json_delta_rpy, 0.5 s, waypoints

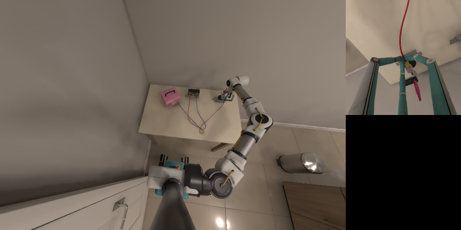R 731 -429 131, 10 1 -99, 83 55 9, 1, tips 0 -6 198, 8 7 199, -5 -1 197. Camera 61 -4 1079, 43 5 -90, 11 -99 -1

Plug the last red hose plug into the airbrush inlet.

{"arm": {"position": {"x": -3.0, "y": -0.3, "z": 0.9}, "rotation": {"roll": 0.1, "pitch": 0.2, "yaw": 0.0}, "grip": 0.00, "thumb": {"thumb_x": 0.0, "thumb_y": -2.3, "thumb_z": -1.2}, "index": {"index_x": -2.7, "index_y": -4.4, "index_z": -3.1}, "middle": {"middle_x": 0.6, "middle_y": 3.8, "middle_z": -0.4}}}
